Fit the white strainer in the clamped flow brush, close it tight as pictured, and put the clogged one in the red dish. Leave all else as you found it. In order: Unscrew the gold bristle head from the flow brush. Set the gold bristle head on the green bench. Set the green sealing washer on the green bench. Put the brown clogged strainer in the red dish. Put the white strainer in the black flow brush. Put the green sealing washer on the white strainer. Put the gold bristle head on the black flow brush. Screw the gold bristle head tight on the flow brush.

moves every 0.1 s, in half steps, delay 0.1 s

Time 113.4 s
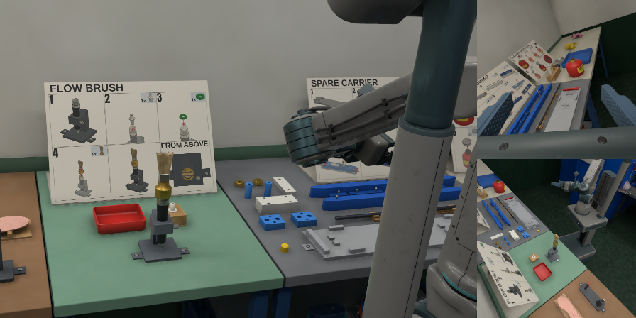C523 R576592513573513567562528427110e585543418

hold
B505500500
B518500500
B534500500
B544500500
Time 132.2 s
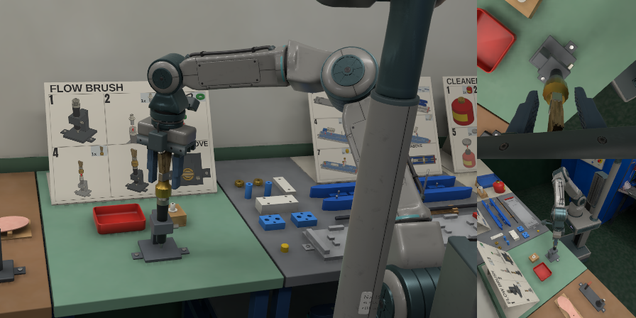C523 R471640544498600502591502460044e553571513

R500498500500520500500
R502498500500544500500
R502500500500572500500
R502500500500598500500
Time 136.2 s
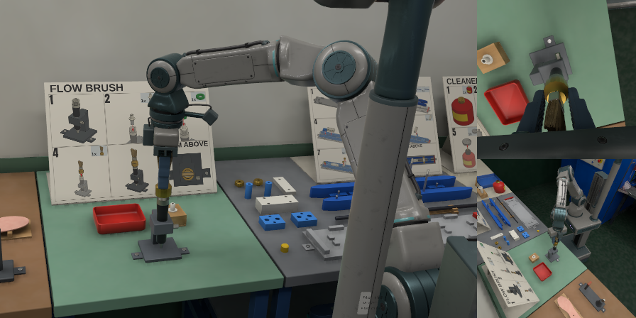C523 R470640544498600502523502403028e549567506

R506498499502382500500
R504498501502382500500
R504498501502384500500e518520531
R504498501502384500500
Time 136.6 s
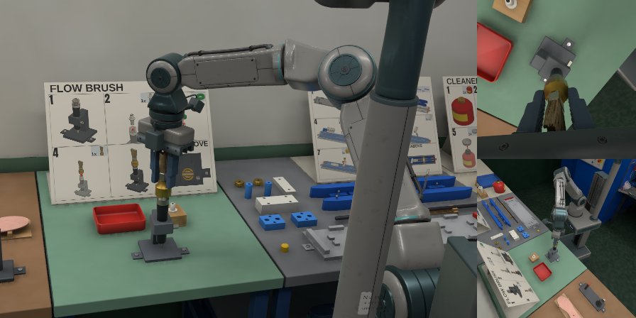C523 R470640544499600502589502455028e552570511

R504498501500386502500
R504498501500392502500
R502498502502408502500
R502498502502428500500
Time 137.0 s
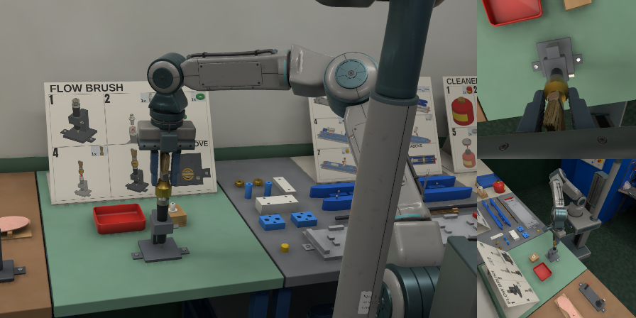C523 R471640544499600502594501534028e555575517

R502498502500456500500
R502498502500482500500
hold
hold
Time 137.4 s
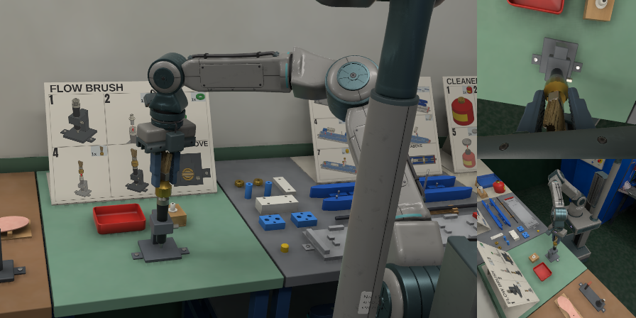C523 R471640544498600502581500558028e556577519

R502498502500502500516
hold
hold
hold
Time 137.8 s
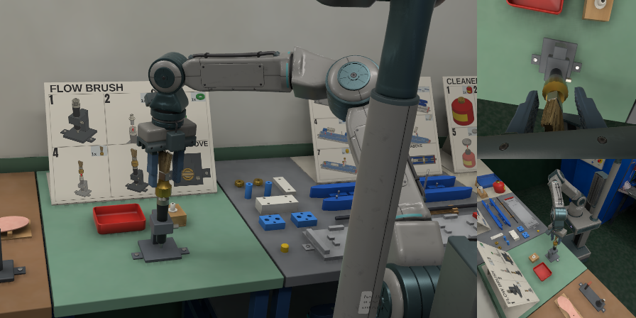C523 R471640544498600502582500558044e556576519

R500500500500506500500
R500500500500528500500
R500500500500556500500e496492491
R500500498500584500500
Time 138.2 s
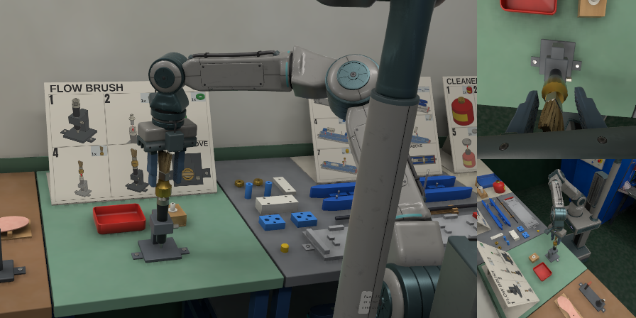C523 R471640544498600502589501545044e556576519

R500500500500604500500
R500498498498612500500
R500498500498614500500
R500500500500614500500
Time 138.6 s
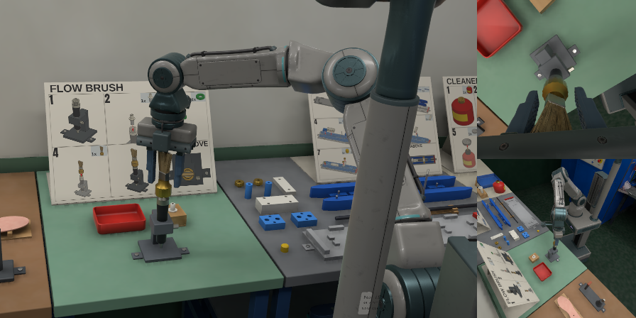C523 R471640544498600502592502461044e553571512

R500500500500614500500e488484478
R500500500498614500500
R500500502498614500500
R500500500500614500500
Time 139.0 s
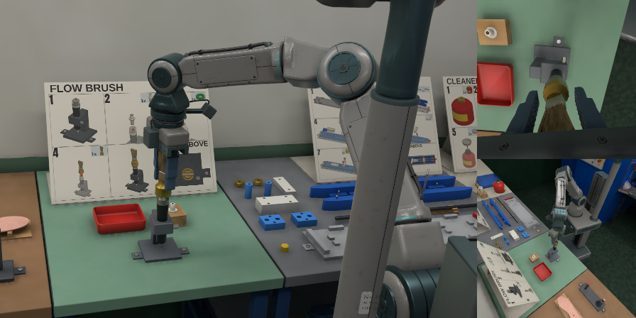C523 R471640544498600502541502409044e551568509

R500498498500614498500
R502500500498614500500
R500500500498614500500
R500500500500614500500
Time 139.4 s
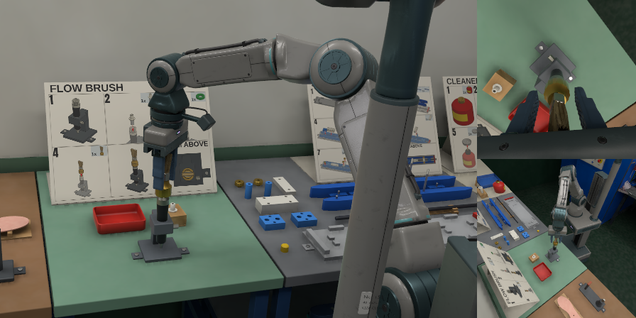C523 R471640544498600502458501409044e547565503

R500500500500614500500e487494482
R500500498498614500500
R502500500498614500500
R500500500500614500500
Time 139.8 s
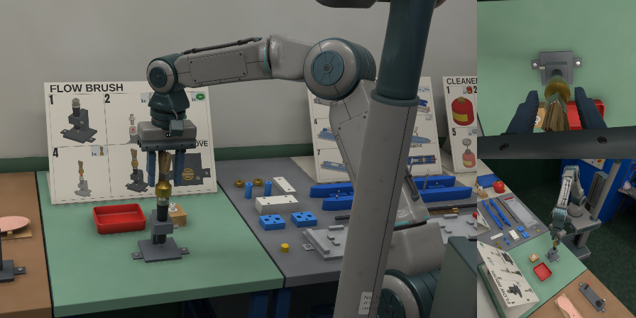C523 R471640544498600501404499472044e544563499

R500500500500614500500
R500498500500614500500
R500498500500614500500
R500500498500614500500
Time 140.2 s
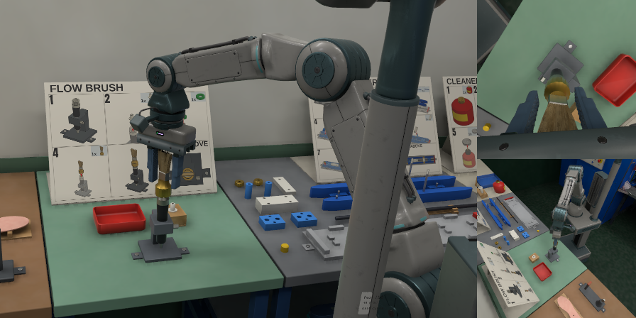C523 R471640544498600502416498554044e541562494

R500500500500614500500
R500500500500614500500e490498488
R500500500500610502500
R502500500500598502500
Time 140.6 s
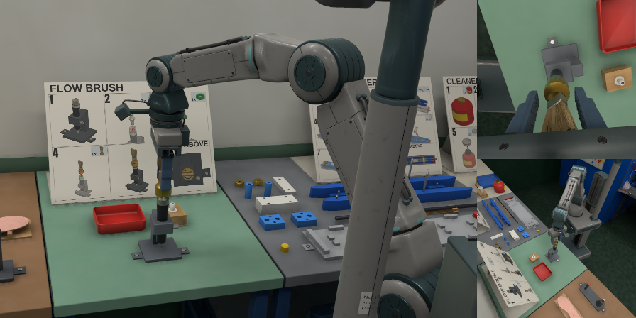C523 R471640544498600502495498600044e537561489

R500500500500580500500
R500500500500558500500
R500500500500538500460
R502498500500518500460
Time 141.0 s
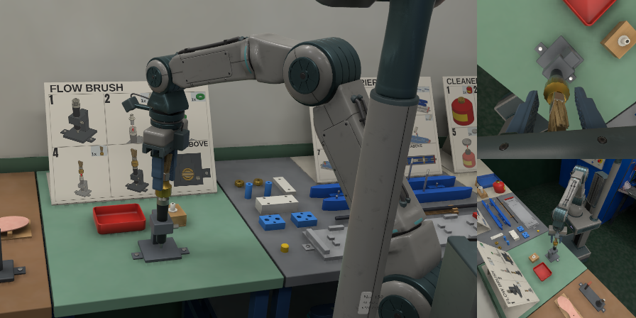C523 R471640544499600502538499593044e536561488

R500500500500504500464
hold
R500500500500492500500
R500500500500470500500
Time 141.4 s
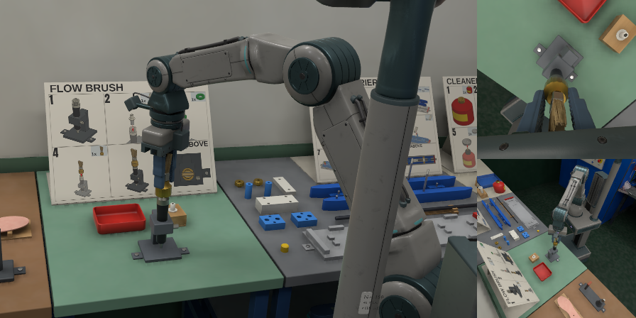C523 R471640544499600502542499591028e535561487

R500500500500444500500
R500500500500414500500
R500500500500394500500
R500500500500386500500
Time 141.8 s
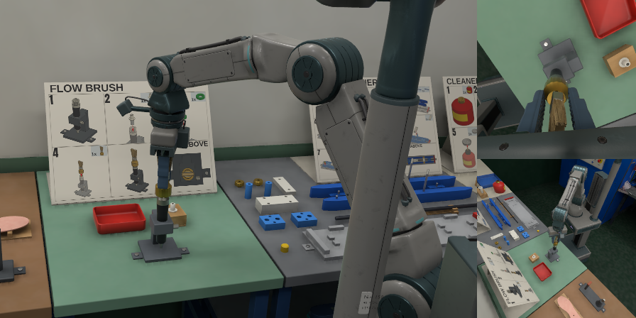C523 R471640544498600502493498600028e537561489

R500500498500384500500
R500500498500384500500
R502500498500384500500
R502500498500384500500
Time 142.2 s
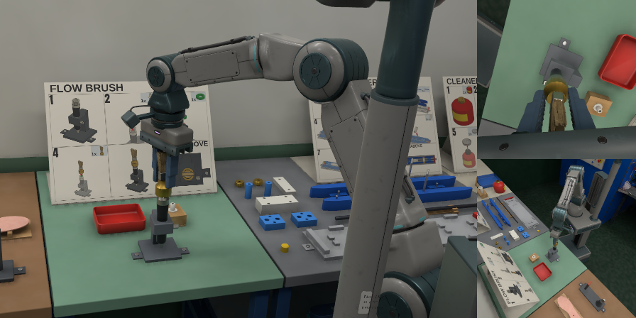C523 R471640545498600502414498551028e540562494

R502500498500384500500
R502500498500384500500e520506523
R502500498500384500500
R504498497500384500500
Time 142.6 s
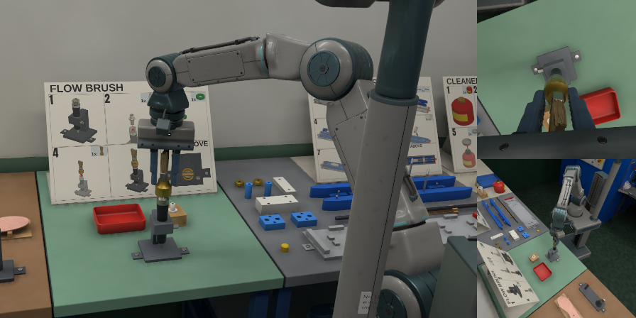C523 R471640545498600502402499478028e543563497

R504498497500386500500
R504498497500386500500
R504498497500384500500
R504498497502384500500
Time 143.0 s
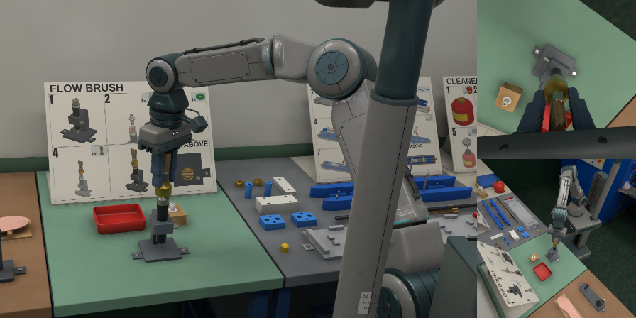C523 R470640544498600502453501412028e546564501

R504498499502384500500e519512527
R504496499502384500500
R504494499502386500500
R504492499502390500500
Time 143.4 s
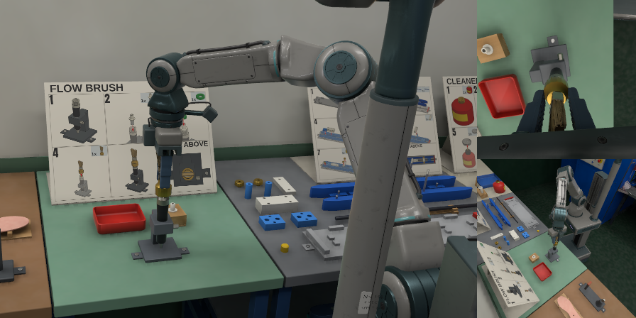C523 R470640544498600502537502407028e550567507

R504490499502398500500
R504490501502418500500
R502498502500442500500
R500500500500470500500
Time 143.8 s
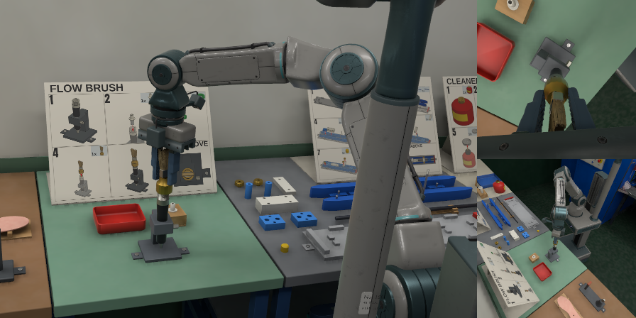C523 R471638544498600502587502451028e552569511

hold
hold
hold
R500480500
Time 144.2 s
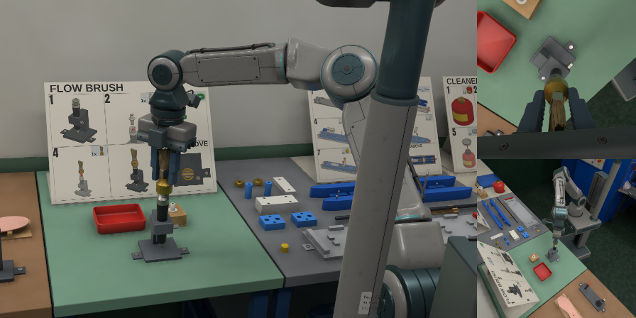C523 R471638544498600502591502458028e553570512

R500462500
R491460496500498500500
R477472488500494500500
R453494476500490500500
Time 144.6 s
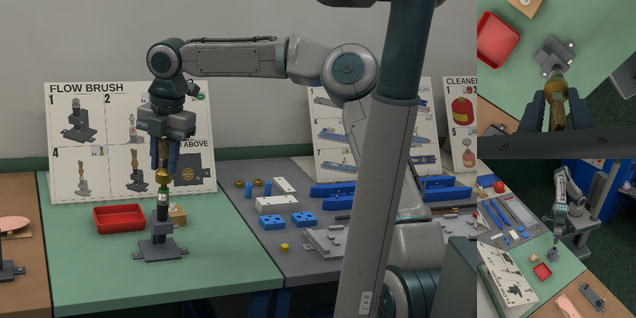C523 R470632544498600502591502459028e552569510

R433518465500486500500e449530509
R422542461500482500500
R422556461500478500500
R426568461502476500500
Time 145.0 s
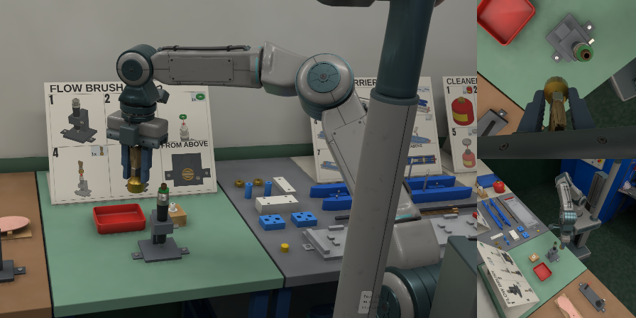C523 R455637536499600501595502470028e542575512

R430576464502476500500
R441586468500476500500
R451590474500476502500
R464592480500478502500
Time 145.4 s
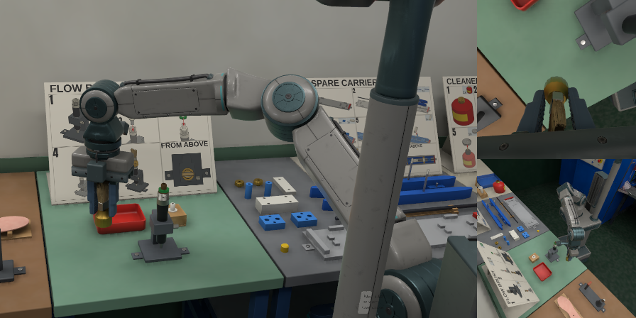C523 R441654529499600502599501488028e528585512

R475590486500484500500
R486576492500490500500
R495554497e494528511
R500526498
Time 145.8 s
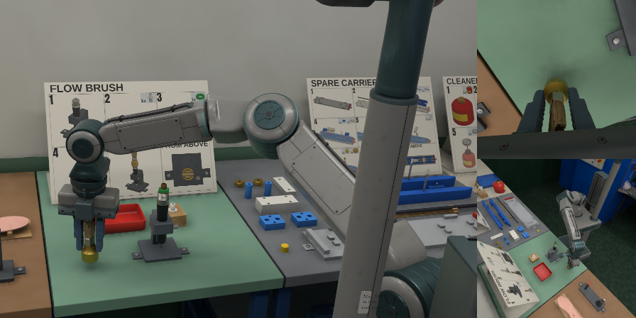C523 R436672527499600502600501499028e521595514

R500508500
hold
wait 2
R502500498
R501502496
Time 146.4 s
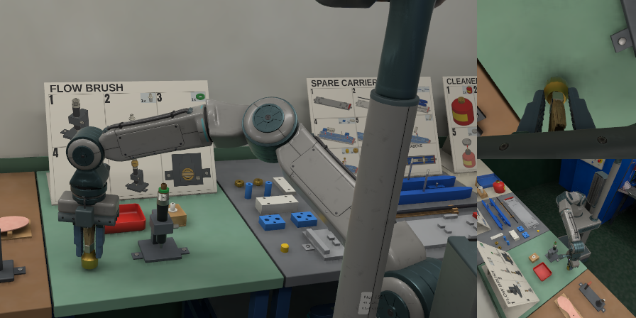C523 R436674527499600502600501498028e521597515

R500504498
R500506498
R500506500
R502504500
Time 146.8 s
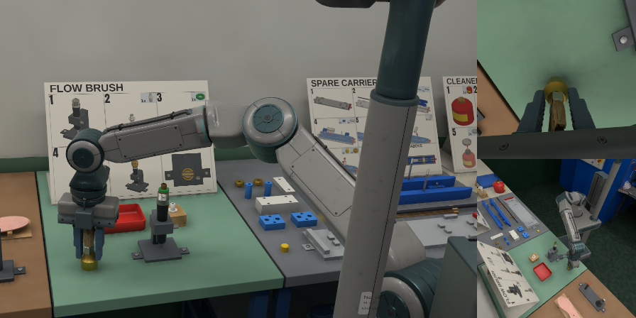C523 R436675526499600502600501498028e521597515

R500498500
hold
hold
R502500500
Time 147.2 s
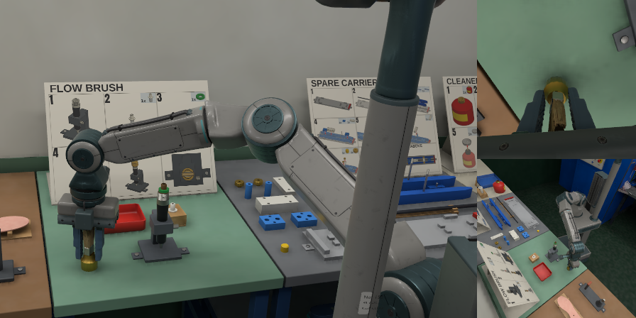C523 R436675526499600502600501498028e521597515

hold
hold
R500500500500500500522
hold
hold
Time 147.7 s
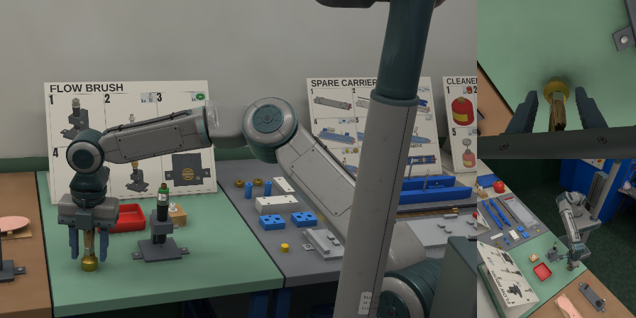C523 R436675526499600502600501498050e521597515

hold
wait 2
R502478500
R500454500
R500430500
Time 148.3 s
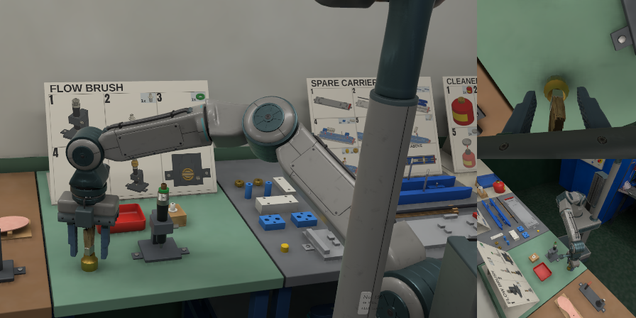C523 R436672526499600502600501498050e521597514

R500416502502498502500
R503404504506492501500
R505398507510486500484
R510398510516482499500
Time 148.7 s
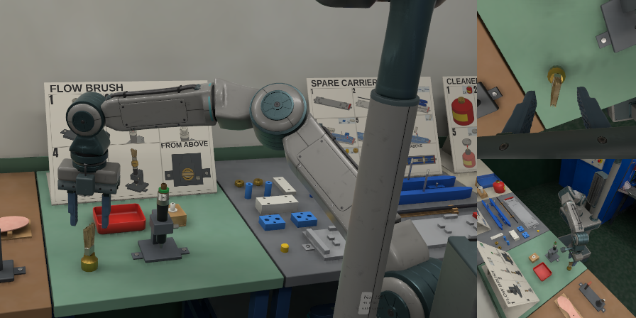C523 R436654527498600505600502502048e523589511

R519400515518480501500
R532404521521478502500e544446486
R546412530521476504500e561444491
R562430538521476504500
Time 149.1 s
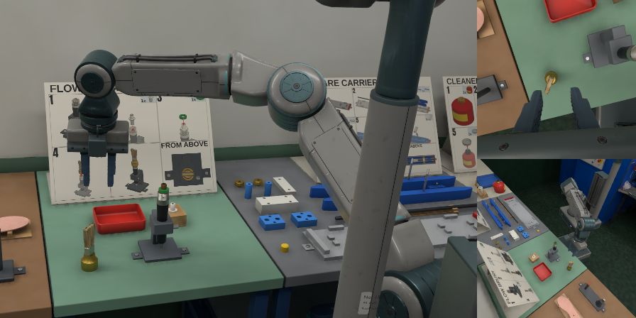C523 R441633530495598519598502518034e529578506

R575450543519476505500
R584478546519476507500
R586504547518478507500
R579530541515482505500
